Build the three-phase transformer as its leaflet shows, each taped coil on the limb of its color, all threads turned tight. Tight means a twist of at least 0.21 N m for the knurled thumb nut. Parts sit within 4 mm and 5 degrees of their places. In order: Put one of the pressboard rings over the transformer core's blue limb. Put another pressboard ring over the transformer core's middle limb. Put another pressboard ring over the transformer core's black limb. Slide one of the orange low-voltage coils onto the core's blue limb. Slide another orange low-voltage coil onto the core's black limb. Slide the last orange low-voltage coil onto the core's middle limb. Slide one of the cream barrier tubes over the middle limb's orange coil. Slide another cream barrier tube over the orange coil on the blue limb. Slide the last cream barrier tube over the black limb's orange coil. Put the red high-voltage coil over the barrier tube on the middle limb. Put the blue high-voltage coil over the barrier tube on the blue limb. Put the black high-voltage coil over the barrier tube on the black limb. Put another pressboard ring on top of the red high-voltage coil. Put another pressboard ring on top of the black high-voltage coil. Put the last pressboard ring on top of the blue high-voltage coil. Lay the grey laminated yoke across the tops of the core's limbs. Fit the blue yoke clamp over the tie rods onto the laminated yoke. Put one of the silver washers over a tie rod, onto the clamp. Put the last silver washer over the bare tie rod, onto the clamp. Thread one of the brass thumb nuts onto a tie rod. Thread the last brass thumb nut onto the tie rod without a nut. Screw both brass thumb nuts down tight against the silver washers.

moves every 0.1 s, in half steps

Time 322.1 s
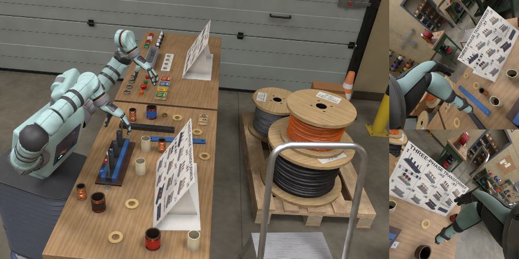C535 R441726571500600500595500468081t513490603i518589604m503590605e382700515 L458717651500600500405500532081t513510603i518411604m503410605e425718716

R497498499 L497496499
B496498505
B485491518
B473483534
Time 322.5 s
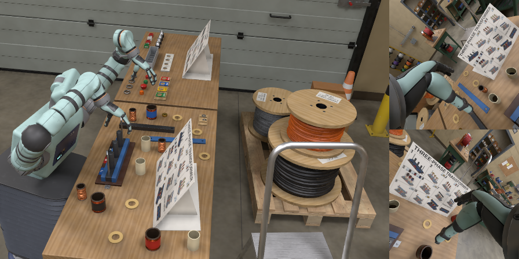C535 R439727574499600500596501472081t513490603i518589604m503590605e382700515 L454718655499600500404499528081t513510603i518411604m503410605e419718717

B463476547
B457472554
B457472555
L503500497 B461475549
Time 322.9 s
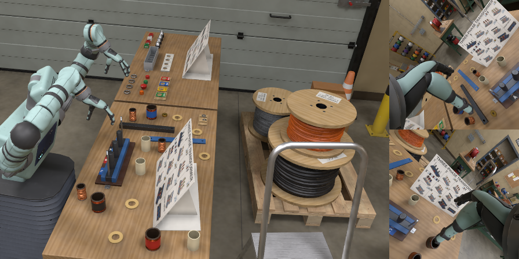C535 R420725583500600500599500488081t513490603i518589604m503590605e377699516 L421716665501600500401501512081t513510603i518411604m503410605e382718722

B470481538
B483489523
hold
hold
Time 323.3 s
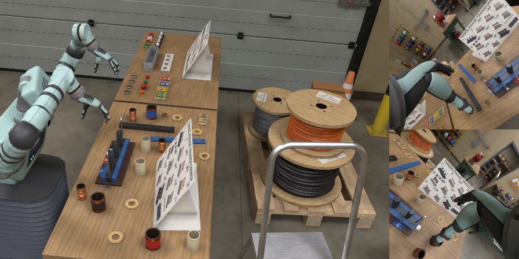C535 R416726586500600500600500494081t513490603i518589604m503590605e375700517 L413717668500600500400500506081t513510603i518411604m503410605e364718722

hold
hold
hold
hold
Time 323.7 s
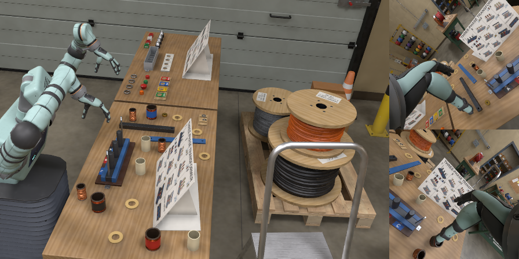C535 R416726586500600500600500494081t513490603i518589604m503590605e375700517 L413716668500600500400500506081t513510603i518411604m503410605e364718723

hold
hold
hold
hold
